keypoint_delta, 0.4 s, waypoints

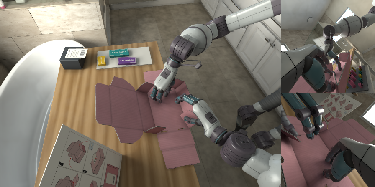R 95 699 493, -1 100 -3, -73 -3 -68, 26, tips 22 35 153, 30 81 155, 6 81 154. L 178 646 384, -47 71 53, 33 69 -64, 66, tips 20 -15 153, 30 -101 154, 6 -101 154. Base. Camera 723, -2 81 59, 100 2 0

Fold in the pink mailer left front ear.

R503515502498502500493499493t501497501i500499500m500499500 L500502500499497503501503497t502499500i500501501m500500500 B500500500
